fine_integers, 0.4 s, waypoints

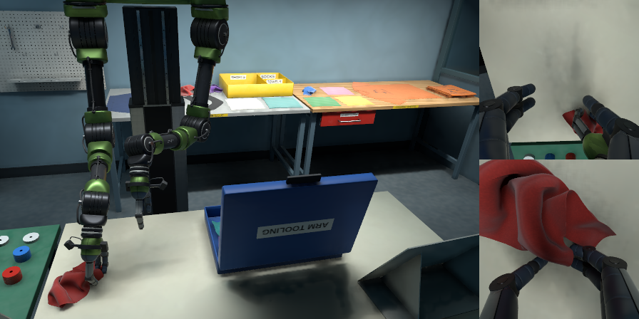R 618 -220 22, -1 0 -100, -97 24 1, 31, tips 0 -25 145, 12 24 147, -12 24 146. L 523 -71 162, 0 0 -100, 99 -13 0, 72, tips 0 45 145, 12 -44 146, -12 -44 147. Base. Camera 1541 4 864, -87 21 -44, 22 97 3
61779,-22036,2152,19358,-24618,-89,3124,0,-2462,14550,1151,2383,14656,-1151,2361,14632,52325,-7057,16195,-23599,-20728,-33,7189,0,4509,14532,1151,-4379,14644,-1152,-4401,14661,0,0,0

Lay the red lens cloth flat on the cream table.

61780,-22046,1685,19361,-24640,-74,3145,0,-2452,14572,1151,2347,14624,-1152,2339,14627,52311,-7067,16218,-23598,-20727,-36,7251,0,4538,14532,1152,-4417,14645,-1151,-4439,14661,-2,-13,-2
